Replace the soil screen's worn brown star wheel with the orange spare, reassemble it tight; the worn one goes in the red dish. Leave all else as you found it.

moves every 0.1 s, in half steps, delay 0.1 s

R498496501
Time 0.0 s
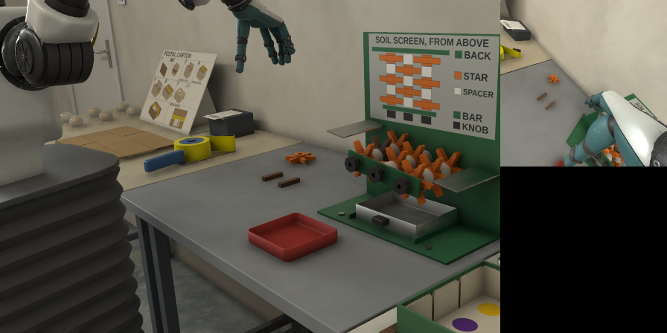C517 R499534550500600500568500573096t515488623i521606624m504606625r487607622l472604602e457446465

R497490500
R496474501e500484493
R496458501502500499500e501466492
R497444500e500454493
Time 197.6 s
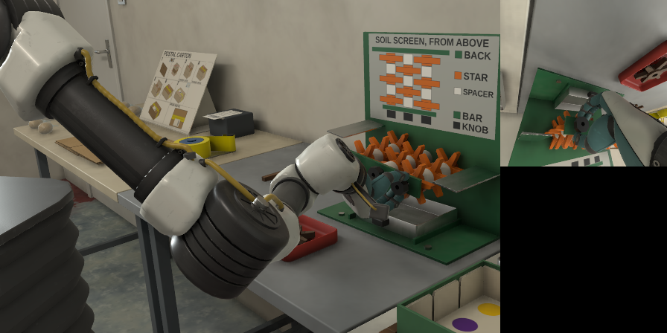C517 R557587491582500557474589538029t514523624i524567626m506567625r490543556l478542551e486558386

R490490497446500463500t501496500m500507500r500499505l500499504
R490490497447500464500i500501500m500502500r500499504l500499503
R494484499464500477500l501499505
R497480502r500500502
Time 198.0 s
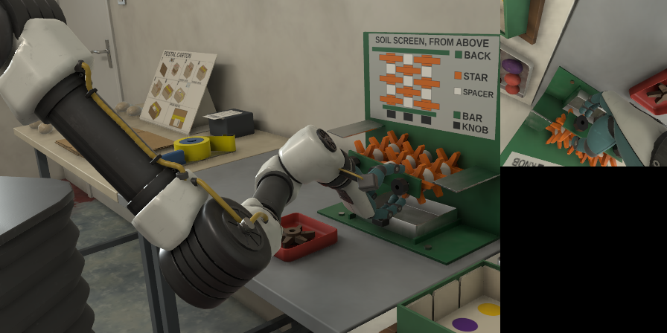C517 R556585490582500557496600507046t515516624i524577626m506577625r490541561l478540555e480566394

R489480515r500500502l501500504
R479482530r500500502l500500502
R478476531m500499500r500500502
R484468522i499495499r500500502
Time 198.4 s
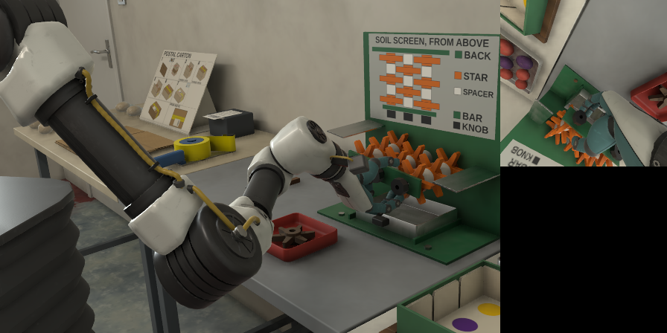C517 R554583493582501557499600500048t515517624i525581626m506578625r490541563l479539559e478569399

R493460507i499493499
R501460494i499491499r500500501
R516464474i500490499
R526476457
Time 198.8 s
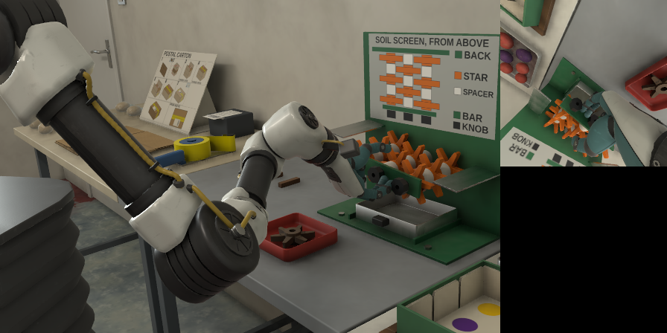C517 R552577496582500557499600500047t515517624i522579625m506577625r490541565l479539560e479568402

R534494448i502498500
R532512452i501502501
R527528466i501504501m501505501
R517538483i500504500m501508502
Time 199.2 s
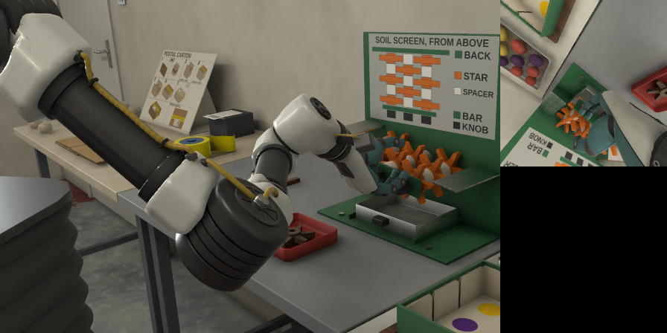C517 R557574487582500557499600501040t515517624i524573625m505570623r490541565l479539560e488558390

R506538501i500503500m501511503
R495534514m501512503
R484524529m500511502
R472514540m499506501
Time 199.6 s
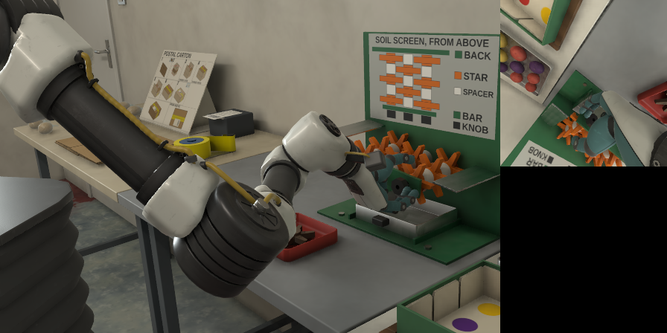C517 R559581485582501557500600500045t515517624i524577625m508577625r490541565l479539560e486560390

R467502546
R469492542m498498500
R476480535m499495499
R485470521i498494500m500494499
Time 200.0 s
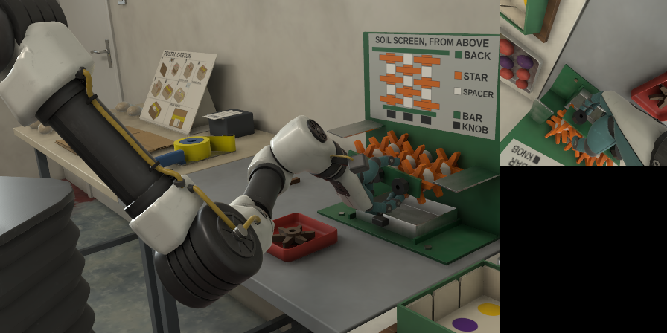C517 R554583493582501557500600499051t515517624i525582626m506583626r490541565l479539560e478569400

R495462506i499492499
R503460493i499491500
R514464475i500490499
R527476458i501493500
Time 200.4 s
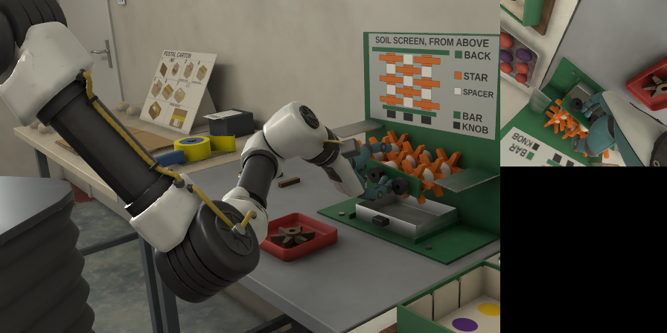C517 R552577496582500557499600500047t515517624i522579625m506577625r490541565l479539560e479568402

R534496448i502498500
R532512452i501502500
R527528463i501504500
R517538483i500504500m502508502
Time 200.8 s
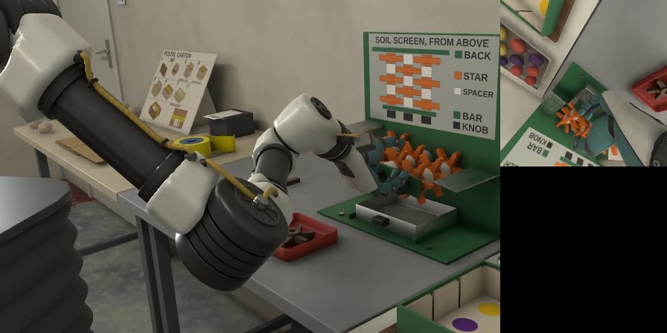C517 R557574488582500557499600501040t515517624i523572625m505570623r490541565l479539560e488558391

R506538501m501510502
R495534514m500512503
R484524529i500501500m500510502
R474516539m499506501
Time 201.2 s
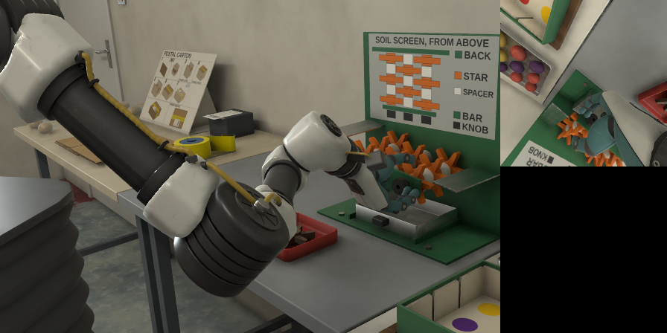C517 R560581485582501557500600500045t515517624i524576625m508577625r490541565l479539560e486560390

R477506529
Rm498498500
R497498502m499495499
Ri499498500m500494499
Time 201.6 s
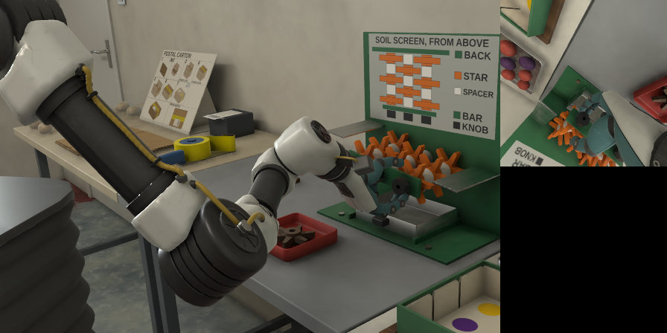C517 R556583490582500557500600500049t515517624i524579625m506583626r490541565l479539560e480566396

Ri499497500
R490494510
R479490525m500496499
R475480533i499497500
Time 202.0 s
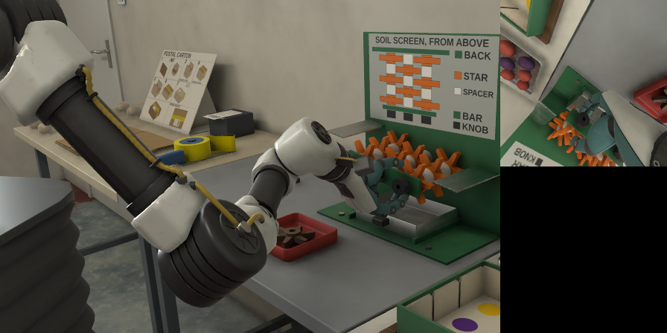C517 R556583491582501557500600500047t515517624i524578625m506579626r490541565l479539560e480567397

R480472527m500499500
R489464515i499493500
R498462501i499491499m500501500
R508462484i500491499m500501500
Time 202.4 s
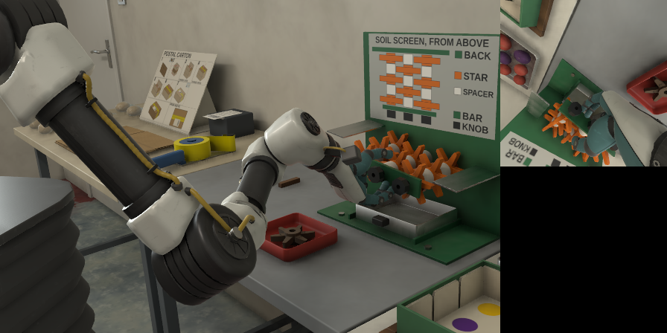C517 R552580496582501557499600500047t515517624i523581626m506576625r490541565l479539560e477570403

R521468465i501493499
R529484452
R534504448i502501501
R531518458i501504501
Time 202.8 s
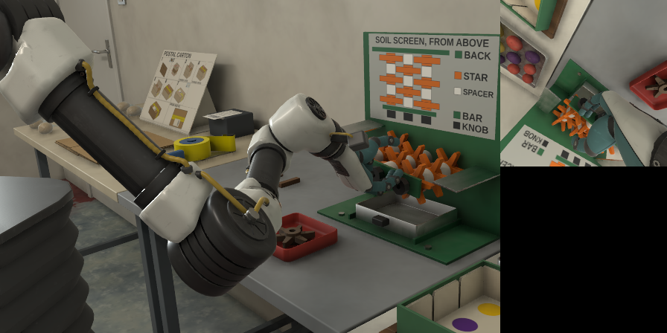C517 R555574491582500557499600501042t515517624i523571625m505575624r490541565l479539560e485562395

R523534474i500505500m502506502
R511538492m501509503
R502538506m501511503
R489530523m500512503
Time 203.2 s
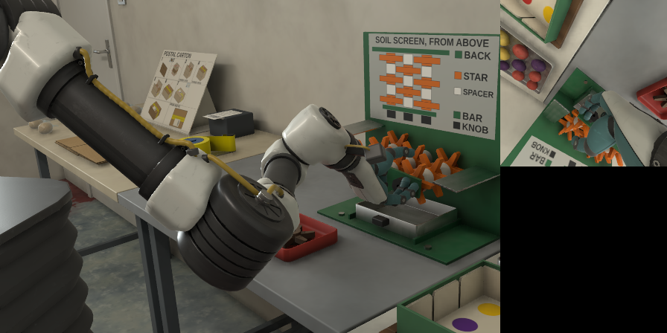C517 R560578485582500557500600500041t515517624i524576625m507570623r490541565l479539560e488557389

R477520536m500509502
R467506543m499505501
R467496546m498499500
R473486537m499496499
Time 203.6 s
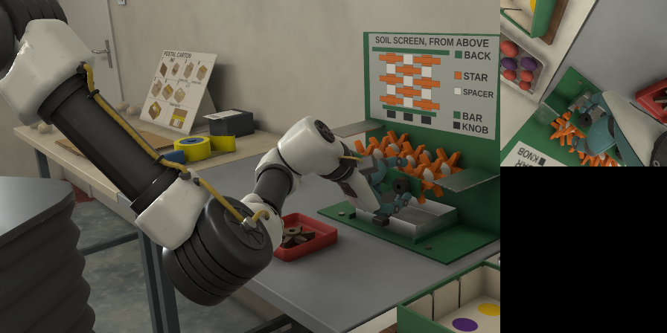C517 R557583490582500557500600500049t515517624i524578625m507583627r490541565l479539560e481566396

R480474527i499495500m500494499
R488464514i499493500m500495499
R498460501i499491500
R509462486i499490500
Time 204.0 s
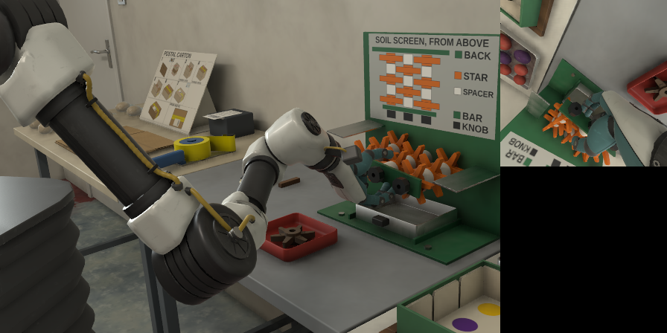C517 R552580496582501557499600500049t515517624i524583625m506578626r490541565l479539560e477569403

R523468466i500491500
R531486451
R534504448i502501500
R530518456i501503500
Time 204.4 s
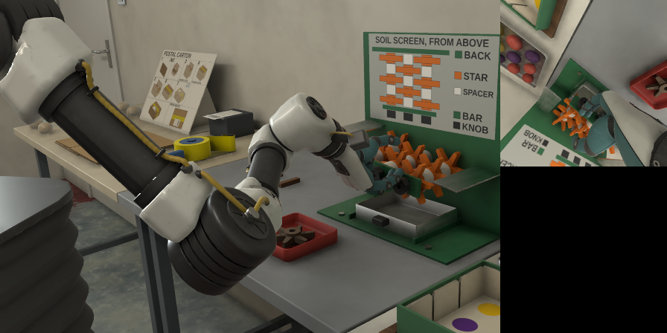C517 R556574492582500557499600501042t515517624i523572625m505575625r490541566l479539560e485562396

R525534472i501504500m502507502
R513540491i500504500m502509502
R500538507m501511503
R488530521m500510502
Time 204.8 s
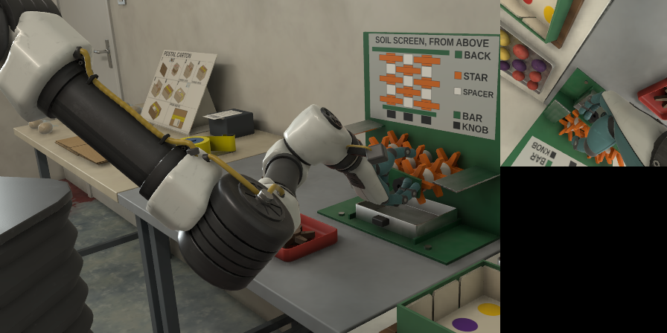C517 R560578485582500557499600500042t515517624i524576625m507572624r490541566l479539560e488557389

R476520535m499506501
R467508543
R465496547m499499500
R471484538m499497500
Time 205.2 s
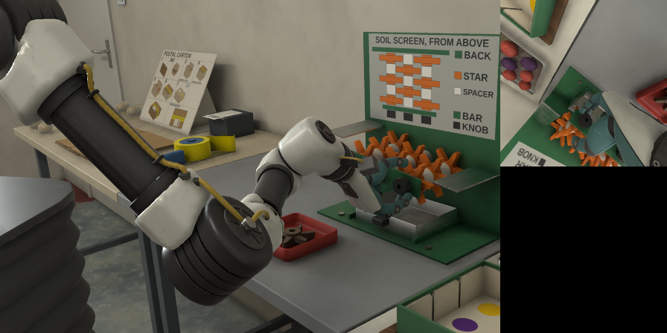C517 R557583490582500557500600500049t515517624i524578626m507583626r490541566l479539560e480566397

R480472527i499496500m500496499
R486476518i499493499m500496499
R487492517
R491512509i500494499
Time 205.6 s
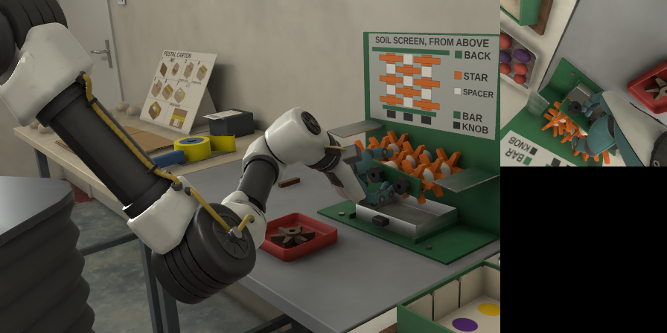C517 R553580497582500557500600500048t515517624i523580626m506578625r490541566l479539560e477570404

R501530492i500499500
R516532474487500489500i500501501
R530528459465500476500i500502501
R526514464447500464500
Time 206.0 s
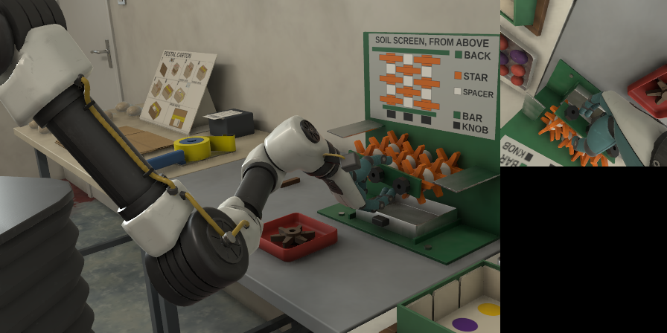C517 R553584496582500557502600497045t515517624i523575625m506577625r490541566l479539560e475571404

R512502479438500458500
R499496496447500464500t500505500i500494500m500495500
R496496501462500475500
R498496501479500485500t500505500i500494500m500495500
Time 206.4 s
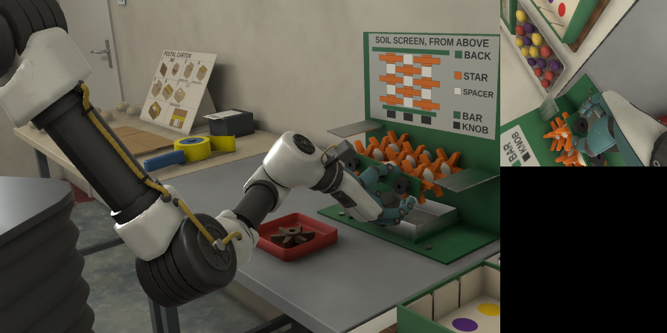C517 R557587491582500557526589462043t515518624i523575626m506576625r490541566l479539560e470574409

R500496500489500491500t500504500i500494500m500495500
Rt500504500i500494500m500495500
R497496500t500504500i500494500m500495500
Rt500504500i500499500m500495500
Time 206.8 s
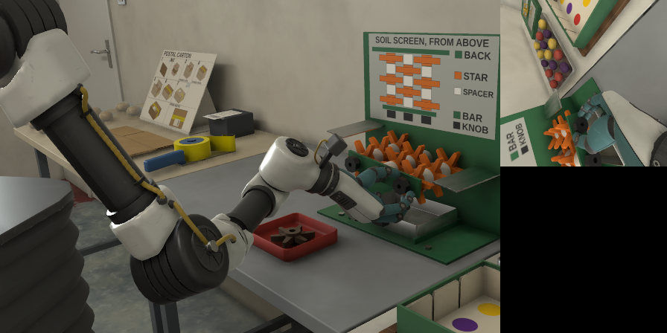C517 R557587491582500557533582453029t515524624i523567626m506569625r490541566l479539560e468575412

Rt500499500m500495500
Rt501510498i499492498m500496498
R497496500504500502500t503529490i498482494m499488494r500500498l500501498
R497496500521500512500t505541482i497477491m499481491r500500497l501500497
R497496500539502526500l501501497
